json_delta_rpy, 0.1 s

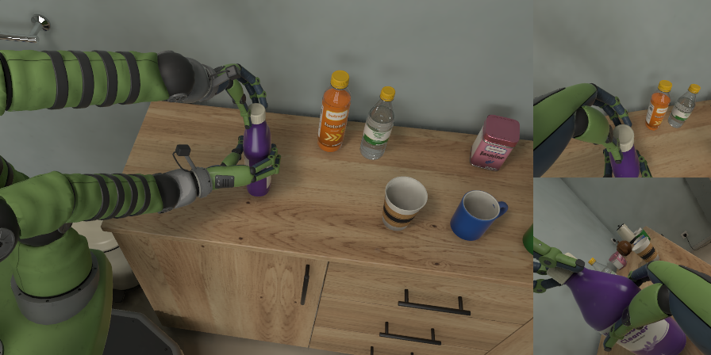R 439 508 126, 26 93 -26, 96 -27 1, 63, tips 16 3 148, 24 79 145, 7 82 145. L 445 498 248, 50 3 -87, 7 -100 0, 31, tips -7 -23 144, 27 -65 146, 7 -72 147. Camera 568 -173 966, -9 58 -81, 99 15 0

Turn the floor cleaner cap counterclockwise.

{"right": {"grip": 0.40}, "left": {"index": {"index_x": 0.3, "index_y": -1.6, "index_z": -0.6}, "middle": {"middle_x": 0.1, "middle_y": -1.2, "middle_z": -0.2}}}
